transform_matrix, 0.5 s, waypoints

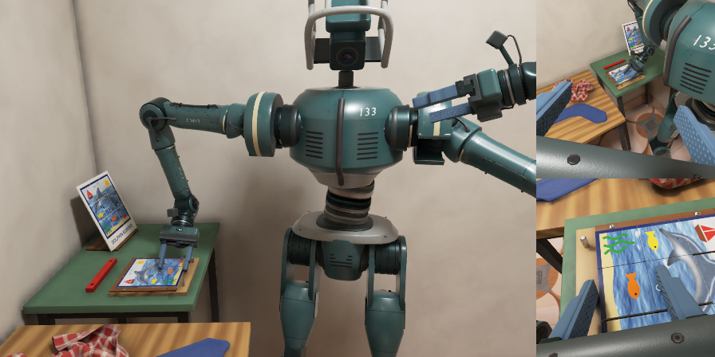R 158 -472 856, 76 12 -64, 25 -96 12, 62. L 309 179 1329, -23 -92 -32, -89 33 -32, 110. Base. Camera 1142 101 1425, -93 -26 -27, -27 96 -3
right matrix: 0.597 0.254 0.761 0.158 0.255 -0.959 0.120 -0.472 0.761 0.123 -0.637 0.856; gripper: 0.062
left matrix: -0.399 -0.888 -0.229 0.309 -0.215 0.333 -0.918 0.179 0.892 -0.317 -0.323 1.329; gripper: 0.110
base: 0.000 0.000 0.000

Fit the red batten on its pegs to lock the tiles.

right matrix: 0.597 0.254 0.761 0.163 0.255 -0.959 0.120 -0.493 0.761 0.123 -0.637 0.883; gripper: 0.036
